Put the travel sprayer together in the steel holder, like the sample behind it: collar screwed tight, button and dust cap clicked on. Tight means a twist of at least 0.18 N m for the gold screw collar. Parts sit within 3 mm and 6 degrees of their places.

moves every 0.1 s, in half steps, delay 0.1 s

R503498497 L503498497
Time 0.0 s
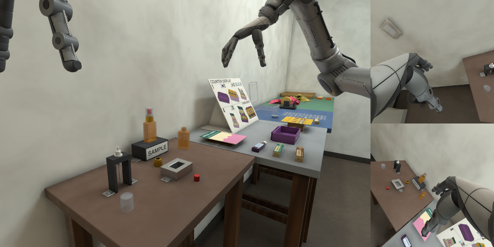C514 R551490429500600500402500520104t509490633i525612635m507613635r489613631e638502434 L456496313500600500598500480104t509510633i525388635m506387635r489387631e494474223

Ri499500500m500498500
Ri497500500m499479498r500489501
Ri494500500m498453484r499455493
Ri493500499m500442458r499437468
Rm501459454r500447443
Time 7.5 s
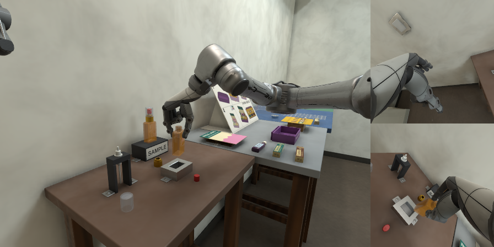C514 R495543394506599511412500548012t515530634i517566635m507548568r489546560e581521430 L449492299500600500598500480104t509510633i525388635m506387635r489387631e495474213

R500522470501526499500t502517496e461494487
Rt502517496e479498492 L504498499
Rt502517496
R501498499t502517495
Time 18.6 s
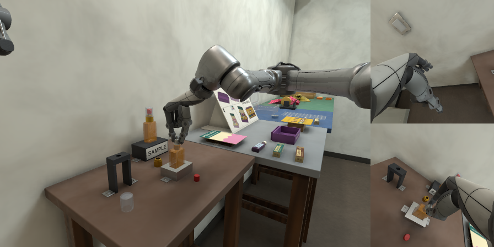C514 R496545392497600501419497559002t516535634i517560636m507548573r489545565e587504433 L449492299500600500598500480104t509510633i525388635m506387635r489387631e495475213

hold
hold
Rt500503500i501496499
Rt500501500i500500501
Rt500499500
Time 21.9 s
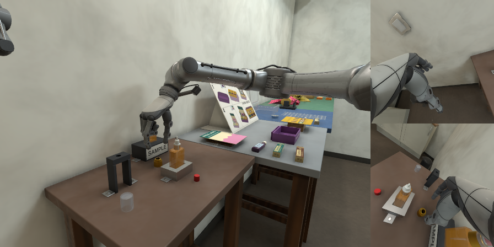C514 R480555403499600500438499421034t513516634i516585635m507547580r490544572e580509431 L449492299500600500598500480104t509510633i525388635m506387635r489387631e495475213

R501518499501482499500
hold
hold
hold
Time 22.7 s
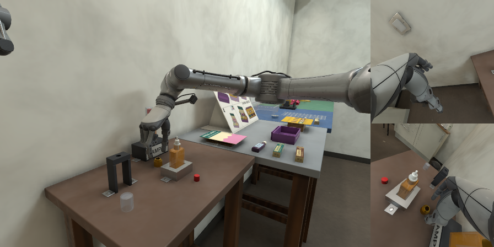C514 R480561404500600500445500417029t513519634i516581635m507547580r490544572e578512430 L449492299500600500598500480104t509510633i525388635m506387635r489387631e495475213

R501528499t500503500i500495500
R501524499t501504500i500495500
R501516499t501504500i500495500
R501506499t501504500i500495500e496498498
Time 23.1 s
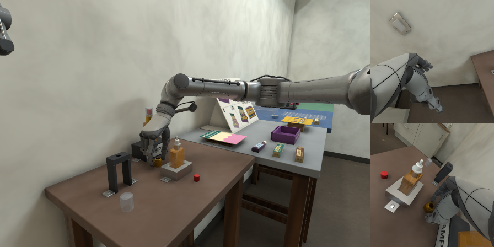C514 R480567404500600500444500417022t514523634i516575635m507547580r490544572e578515430 L449492299500600500598500480104t509510633i525388635m506387635r489387631e495475213

R503500497t501504500i500495500e496498498
Rt501504500i500495500e496500498
Rt501504500i500495500
Rt500504500i500494500
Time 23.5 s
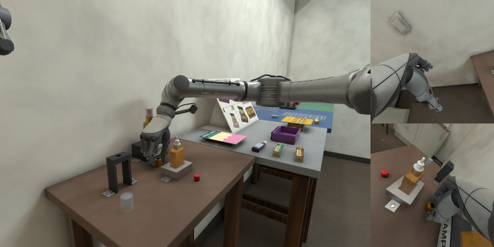C514 R480567404500600500444500417015t515527634i517570636m507547580r490544572e578514430 L449492299500600500598500480104t509510633i525388635m506387635r489387631e495475213

Rt501504500i501494500
Rt500503499i500496498
Rt500509498i501491497m500500498r500500497
Rt501515496i502487495m500500496
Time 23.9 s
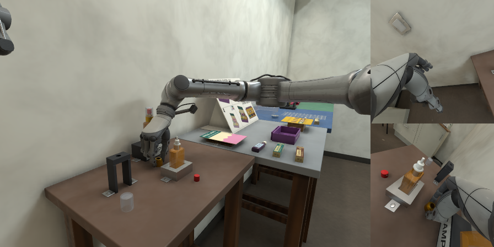C514 R480567404500600500444500417013t515528634i517567635m507547580r490544571e578514430 L449492299500600500598500480104t509510633i525388635m506387635r489387631e495475213

R500494497501498501500t501515496i502487496r500500497
R502476496501490501500t501515496i502486496m500500497r499500497
R504456496500478500500t501515497m500500497r499500497
R507446493500456500500t501514497m500500497r500500497
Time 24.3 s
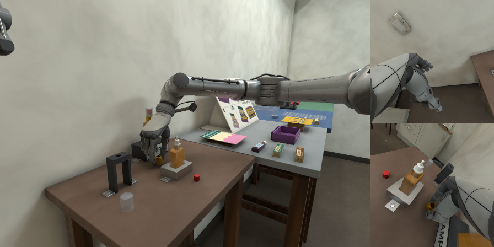C514 R480562403500600500454500411012t515529634i517567636m507547575r489544566e577513430 L449492299500600500598500480104t509510633i525388635m506387635r489387631e495475213

R510444491500436500500t501514496m500500497r500501497
R513446488501426499500t501515496m500500497r500501497
R516452485501424499500t501515496m500500497r500501497
R519456482500424497500t501514496m500500497r500501497
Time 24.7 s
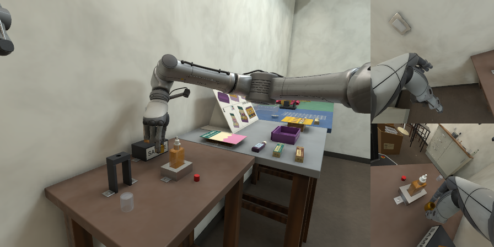C514 R483552401499600500506500400012t515529634i517567636m507548571r489545562e566510425 L449492299500600500598500480104t509510633i525388635m506387635r489387631e495475213

R519460482500426497500t501514496m500500497e434478463
R518462484501426499500t501514496m500501497r500501498e442456466
R518462484501424499500t501514496r500501499e448442467 Le498502504
R519460482501424499500t501514497e452434468
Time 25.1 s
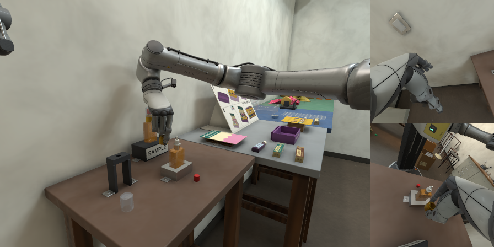C514 R486545399499600500552500414013t515529634i517567636m507548568r489546560e556502419 L449492299500600500598500480104t509510633i525388635m506387635r489387631e495475213

R519460482503426497500t501514497e460414466
R518460484503426497500t501514497e466396460
R519460485501426499500t501515496e472394458
R522458485501424499500t501515496e479398457
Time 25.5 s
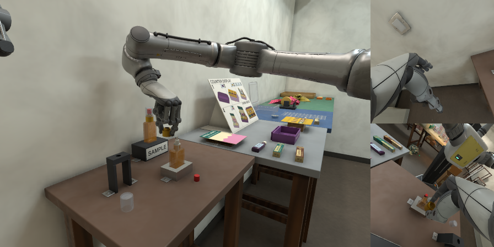C514 R490538396499600500589501454013t515529634i517567636m507549568r489546560e551482413 L449492299500600500598500480104t509510633i525388635m506387635r489387631e495475213

R523458484501424499500t501514496e488412460
R528462480501426499500t501514496e497430470
R529476479501428499500t501514496e504450480
R522506483501438499500t501514496e503474489
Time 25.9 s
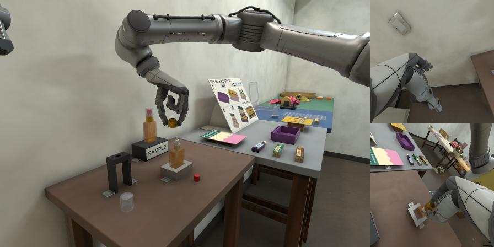C514 R495531392499600500600501506013t515529634i517567636m507549568r489546560e552466408 L449492299500600500598500480104t509510633i525388635m506387635r489387631e495475213

R512532489501452499500t500514496e492502494
R506528495500474500500t500514497e493508498
R503510497500490500500t500514497
R501498499t500514497
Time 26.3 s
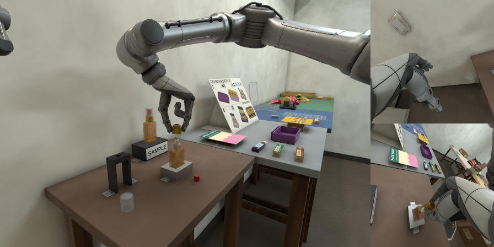C514 R496536391500600500596500529013t515529634i517567636m507549568r489546560e552465408 L449492299500600500598500480104t509510633i525388635m506387635r489387631e495475213

Rt500515496
Rt500515496
Rt500514496
Rt500514496
R503504497500502500500t500514496
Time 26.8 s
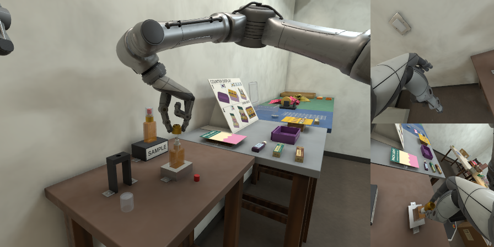C514 R496536391500600500596500529013t515529634i517567636m507549568r489546560e552466408 L449492299500600500598500480104t509510633i525388635m506387635r489387631e495475213

R503512497t500514496
R501518499t500514496
R500522497t500514496
R501522499t500514497
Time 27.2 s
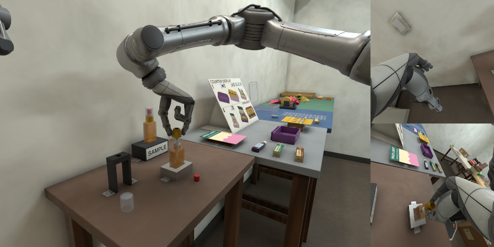C514 R496540391500600500596500528013t515529634i517567636m507549568r489546560e551468408 L449492299500600500598500480104t509510633i525388635m506387635r489387631e495475213

R503520497t500514497
R503518497t500514497
R501514499t500514496
R501510499t500514496
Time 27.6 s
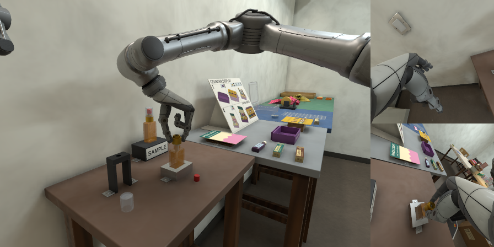C514 R496544391500600500596500528013t515529634i517567636m507549568r489546560e550470408 L449492299500600500598500480104t509510633i525388635m506387635r489387631e495475213

R501508499t500515496
R501510499t500514497
R501510499t500514497
Rt500514497
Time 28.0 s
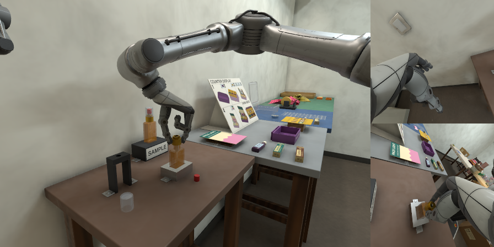C514 R496545391500600500596500528013t515528634i517566635m507549568r489546560e550470408 L449492299500600500598500480104t509510633i525388635m506387635r489387631e495475213

Rt500515497
Rt500515497
Rt500515497
Rt500515496
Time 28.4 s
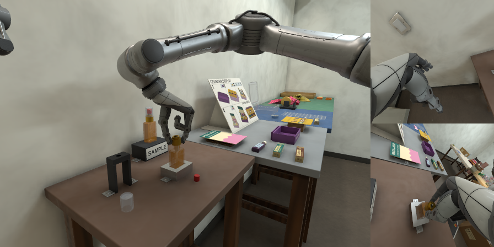C514 R496545391500600500596500528013t515528634i517566635m507549568r489546560e550470408 L449492299500600500598500480104t509510633i525388635m506387635r489387631e495475213

R503498500t500515496
R503488500t500515496
R501482499t500515496
R501480499t500515496
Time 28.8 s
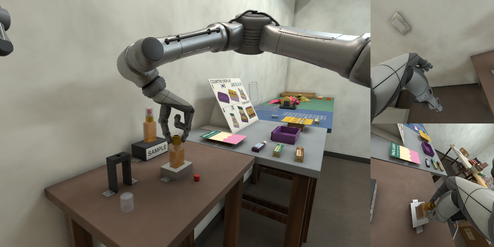C514 R496543391500600500596500528013t515529634i517567636m507549568r489546560e550470408 L449493299500600500598500480104t509510633i525388635m506387635r489387631e495475213

R503484497t500515496
Rt500515496
Rt500514496
Rt500514496
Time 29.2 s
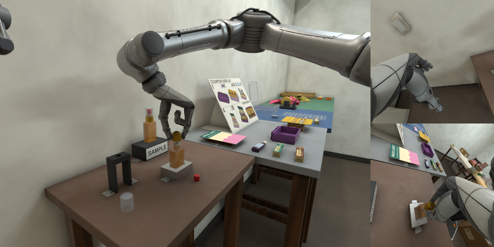C514 R496541391500600500596500528013t515529634i517567636m507549568r489546560e551469408 L449492299500600500598500480104t509510633i525388635m506387635r489387631e495475213

Rt500514496
Rt500514496
Rt500514496
R501502499497500500500t500514496
R501508499t500514496e493504495
R503506500t500514497
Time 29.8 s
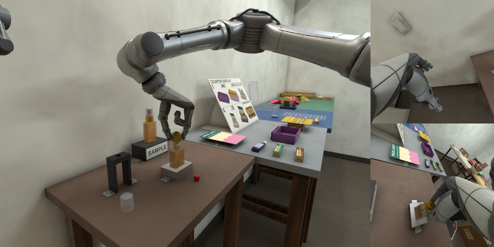C514 R496543391500600499596500528013t515529634i517567636m507549568r489546560e551469408 L449492299500600500598500480104t509510633i525388635m506387635r489387631e495475213

R501502499t500514497
R501504499t500514497
R501510499t500515496
R501510499t500515496
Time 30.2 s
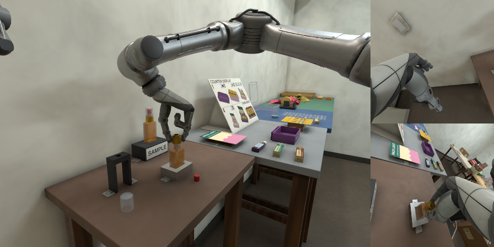C514 R496544391500600499596500528013t515529634i517567636m507549568r489546560e550470408 L449492299500600500598500480104t509510633i525388635m506387635r489387631e495475213

R501508499t500514496
R503508497t500514496
R503508497t500514496
R501508499t500514497
